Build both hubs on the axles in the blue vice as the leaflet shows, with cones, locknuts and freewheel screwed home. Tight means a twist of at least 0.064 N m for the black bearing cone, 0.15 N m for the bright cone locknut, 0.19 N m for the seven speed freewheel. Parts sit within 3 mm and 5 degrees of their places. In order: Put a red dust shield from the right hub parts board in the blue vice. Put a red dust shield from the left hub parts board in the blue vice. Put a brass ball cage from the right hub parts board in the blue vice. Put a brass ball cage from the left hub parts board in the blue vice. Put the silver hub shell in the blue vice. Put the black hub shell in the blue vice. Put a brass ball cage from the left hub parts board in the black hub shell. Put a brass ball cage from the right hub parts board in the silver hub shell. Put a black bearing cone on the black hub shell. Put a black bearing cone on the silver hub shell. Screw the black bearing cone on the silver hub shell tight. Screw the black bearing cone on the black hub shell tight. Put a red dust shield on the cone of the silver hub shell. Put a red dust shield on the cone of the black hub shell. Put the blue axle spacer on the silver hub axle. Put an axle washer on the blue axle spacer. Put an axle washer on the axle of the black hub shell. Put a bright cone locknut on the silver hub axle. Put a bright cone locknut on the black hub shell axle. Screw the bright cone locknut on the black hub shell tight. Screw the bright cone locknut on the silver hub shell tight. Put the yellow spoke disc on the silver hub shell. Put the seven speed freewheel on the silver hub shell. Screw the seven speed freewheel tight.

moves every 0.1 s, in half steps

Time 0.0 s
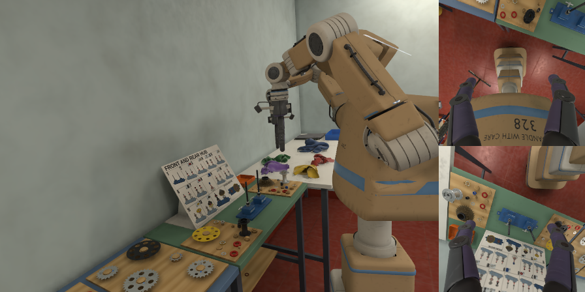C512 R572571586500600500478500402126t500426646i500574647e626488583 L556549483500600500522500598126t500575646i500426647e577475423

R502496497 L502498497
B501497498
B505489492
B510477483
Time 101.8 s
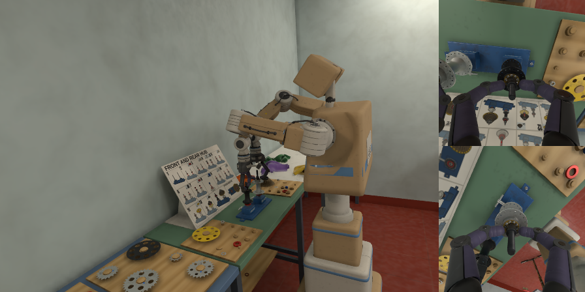C512 R544620594501600500600499502022t500480630i500519631e589522614 L526621567500600500459499409021t500520629i500481630e523532517

R502498499501382502500t500506500i500495500e499500498 L502498499502382499500t500494500i500505500e501502502
R503498498500382500500e498506501 L502496499502380499500e501500502
R503498501500388500500i500495500 L501498497500388500500i500505500e501502502
R502498499500428500500t500498500i500495500 L502498499500428500500t500502500i500505500
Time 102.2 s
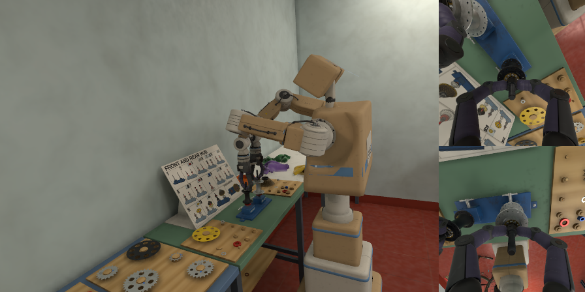C512 R543620594500600500561500579013t500485631i500514631e589521613 L526621566500600500545500411013t500515630i500486631e523531517

R504496500500478500500t500500499i500497499 L503496498500478500500t500501500i500502499
R503496498500542500500t500504496i500492495 L503498498500542500500t500496497i500508495
R502498499500590500500t500509494i500487491 L503498498500590500500t500491495i500513492
R502498499500614500500t500509495i500486491 L503498498500614500500t500491495i500514491
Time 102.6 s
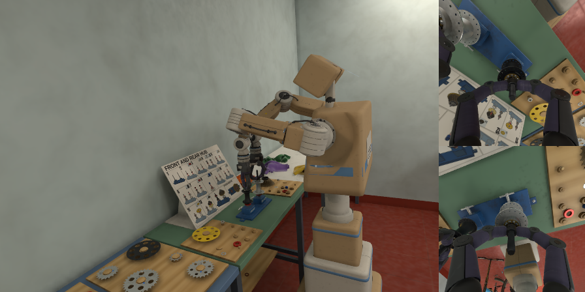C512 R544620594500600500579500561011t500485629i500512630e589522614 L526622567500600500522500402011t500515629i500487630e524530517

R502496499500620500500t500509496i500485492 L503496498500620500500t500491496i500515492
R502498499500616500500 L503496498500616500500
R502498499500618500500 L503498498500618500500
R502498499500620500500i500484491 L503498498500620500500
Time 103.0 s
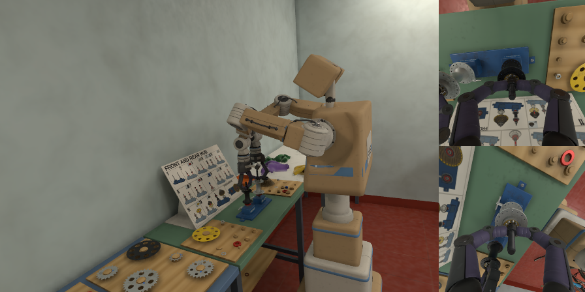C512 R544620594500600500596500472010t500486629i500513630e588527617 L526621567500600500434500425010t500514629i500487630e525526517

R503498501500618500500 L503498498500618500500i500516491e517476508
R503498501500618500500e497516502 L502498499501618502500
R503498501502618499500e498504497 L501498497501618502500e513484506
R503498501502618499500e497502495 L501498497500618500500e504498502
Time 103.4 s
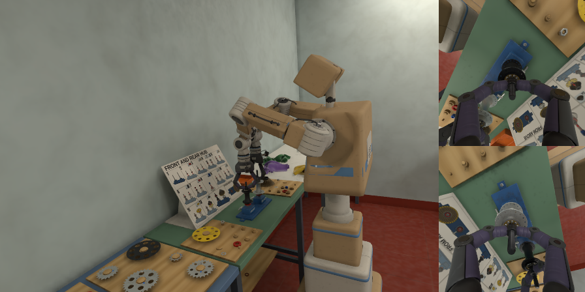C512 R543619594500600500543500410010t500486629i500513631e588530619 L526621567500600500400500500010t500514629i500487630e528521518

R503500501500618500500e498502497 L501498497500618500500e499506503
R503500501500616500500e500500500 L502498499501616502500e497510502
R504498500500616500500e499502498 L502498499501616502500
R504498500500618500500e500504500 L502498499501618502500e499504503
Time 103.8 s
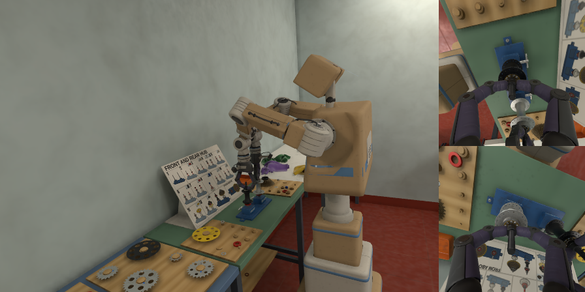C512 R543620594500600500462500408010t500486629i500513631e588530618 L526621566500600500433500574010t500514629i500487630e528521518

R504498500500618500500e500500500 L502498499501618502500
R504500500500618500500e500502500 L502498499500616500500e499504503
R504500500500616500500t500506497i500487493e500502500 L502498499500616500500t500493496i500512493e499506503
R504498500500618500500t500502499i500495498e498506501 L502498499500618500500t500498499i500504498e497510502
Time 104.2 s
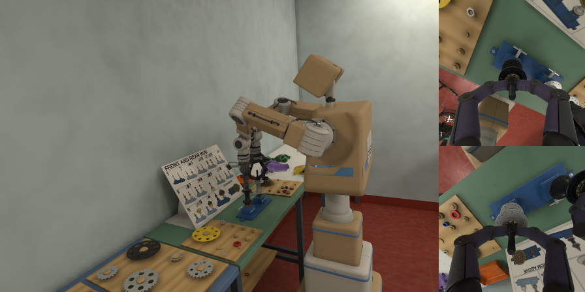C512 R543620594500600500410500457010t500486629i500513631e588530619 L526621566500600500499500600010t500514629i500487630e528521518

R504498500500610500500t500499500i500501500e500504500 L502498499501612502500t500501500i500499500e498506501
R504500500500570500500t500497500i500503500 L502498499501572502500t500503500i500497500
R504498500500520500500t500495500i500505500 L502498499500520500500t500505500i500495500
R503498498500458500500t500495500i500506500 L502498499500458500500e490518499
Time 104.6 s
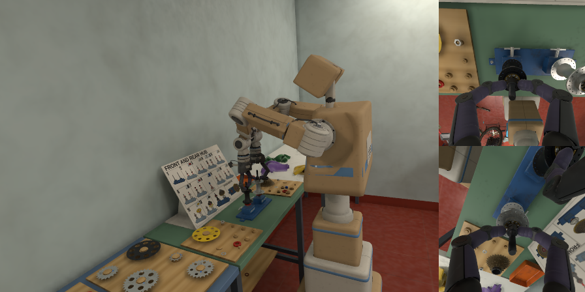C512 R544620594500600500400500503019t500482630i500517631e588531619 L526622566500600500546500589018t500518629i500483631e528521518

R502498499498410501500t500498500 L502498499500410500500t500502500i500497500
R502498499500388500500i500502500 L502498499500388500500
R502496499500382500500 L503498498500382500500
R503496498500380500500i500499500 L503498498500380500500
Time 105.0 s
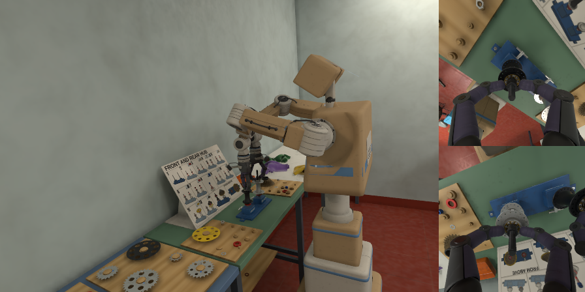C512 R543620594500600500427500432023t500481630i500520631e588527617 L526622566500600500470500595021t500520629i500481631e525527517

R503496498500382500500 L502498499500382500500t500500501
R503498498500382500500e502476480 L502498499500382500500e495520503
R502498499500382500500 L502498499500382500500
R503496501500382500500e501490490 L503498498500382500500e499510503
